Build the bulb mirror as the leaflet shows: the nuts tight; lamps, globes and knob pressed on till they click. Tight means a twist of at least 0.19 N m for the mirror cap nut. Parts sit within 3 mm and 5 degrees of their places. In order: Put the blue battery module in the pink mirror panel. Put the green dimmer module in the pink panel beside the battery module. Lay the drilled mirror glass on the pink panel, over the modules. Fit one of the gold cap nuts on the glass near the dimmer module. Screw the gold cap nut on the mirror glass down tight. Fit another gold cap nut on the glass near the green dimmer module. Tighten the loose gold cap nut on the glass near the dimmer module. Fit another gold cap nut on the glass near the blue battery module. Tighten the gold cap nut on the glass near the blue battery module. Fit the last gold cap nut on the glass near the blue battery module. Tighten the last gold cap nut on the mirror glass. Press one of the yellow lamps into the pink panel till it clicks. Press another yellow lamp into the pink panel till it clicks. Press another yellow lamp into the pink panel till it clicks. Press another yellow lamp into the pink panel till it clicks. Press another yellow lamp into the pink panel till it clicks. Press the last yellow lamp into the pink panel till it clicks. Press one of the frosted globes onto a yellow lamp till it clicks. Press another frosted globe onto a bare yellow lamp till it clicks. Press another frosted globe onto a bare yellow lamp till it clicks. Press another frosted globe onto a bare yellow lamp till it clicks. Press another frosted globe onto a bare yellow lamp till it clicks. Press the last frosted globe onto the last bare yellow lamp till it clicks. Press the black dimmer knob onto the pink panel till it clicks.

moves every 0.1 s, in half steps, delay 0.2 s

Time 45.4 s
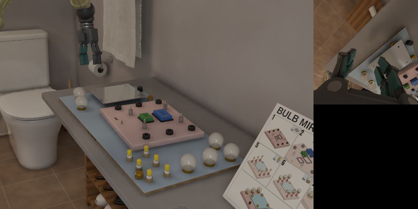C522 R428634691516594470584471453062e392501623

R572492481457518459500e470578565
R563482487458518454500e468580563
R548474495462516454500e468580557
R535466502464516453500e466578549
R522464507469514456500e468576545
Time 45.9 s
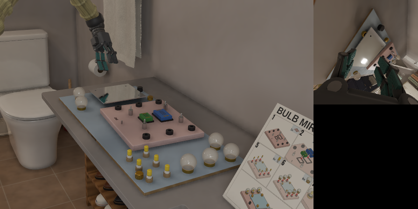C522 R448632686537566435557429460062e386521639

R511466512473512457500e470568538
R503468514476510460500e474562531
R497472513480506468500e477552526
R493478512486504475500e480540519
R492484508489504480500e487530513
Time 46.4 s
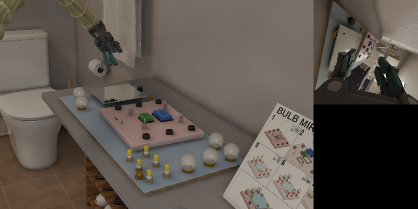C522 R452623689546532417522405476062e379538648

R495492505
R499498502
R500498500500500498500
hold
hold
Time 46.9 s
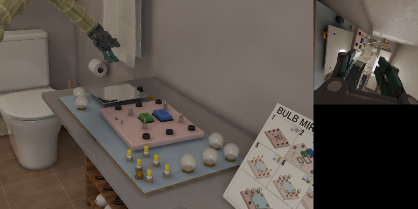C522 R450620691548521415511402482062e377542650

hold
hold
R498498500
hold
hold
R498504500500500500460
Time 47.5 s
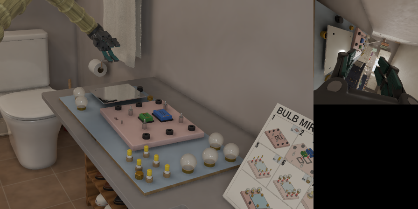C522 R450620691548521415510402482062e377542650

R498520499500500500460
R500542498500500500460
R501562498498500500470
R502572500
R500560500
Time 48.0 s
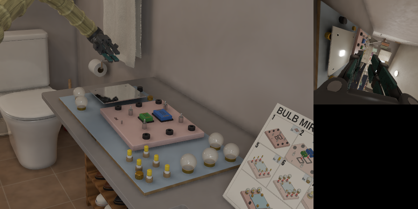C522 R450628691548520415510402482021e378547652

R498540499
R498518499
hold
R500500500
hold
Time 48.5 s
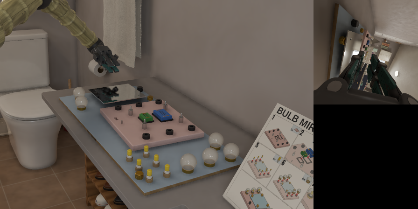C522 R450638691548520414510402483021e379554653

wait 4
R486510491500502498500
R471524482498504499500
R462534478496506501500
R459536477496506501500e495510503
R459538475498508500500
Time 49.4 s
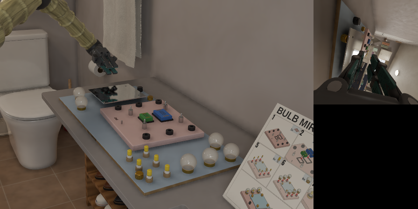C522 R446641688546519413509402483021e377555654

R459536475498508500500
R457536475498508500500
R459536477498506499500
R468530479498506499500
R478522478498504500500
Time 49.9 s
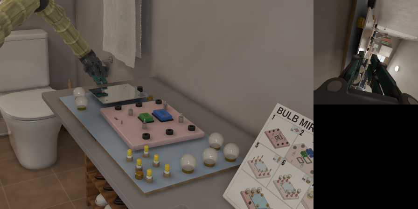C522 R435651682541517410508401485021e374558655

R492514477
R503506477500502500500
R509502477
R509502479
R509502479
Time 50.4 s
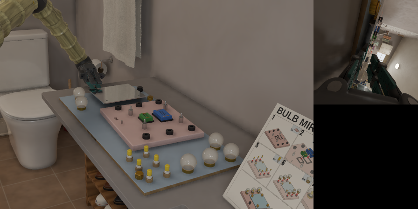C522 R432656676539515409508401486021e373558655

R508500482
R505498488495500497500
R501496496493500496500
R498496500491500496500
R500494500493500496500
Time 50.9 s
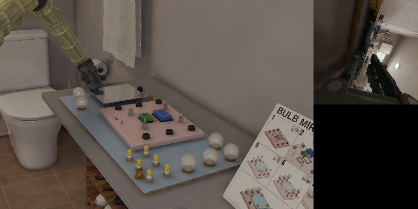C522 R434656671538513409506401489021e373558655

R500498498495500497500
R500498498
hold
R500498500500500500479
hold
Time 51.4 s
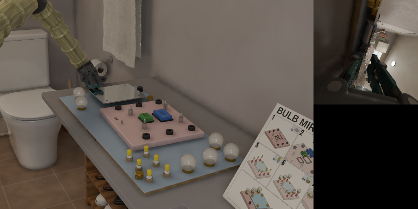C522 R434655671539508408504400493021e372559655

hold
hold
hold
hold
R500478498
R503458495e500462492
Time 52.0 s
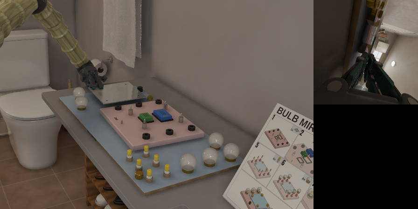C522 R434655671539508408504400493004e372559655

R509438486e501444487
R518432471
R532446451497502497500
R544464434
R554482423497504497500
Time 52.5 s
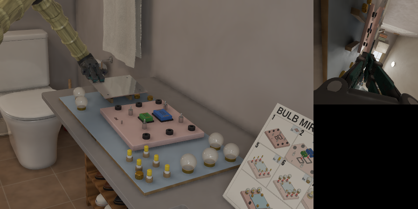C522 R437643667539509408505400492004e373545652

R557492419e534474486
R556498417e538478487
R558498414499502496500
R558498416499504496500
R556498417
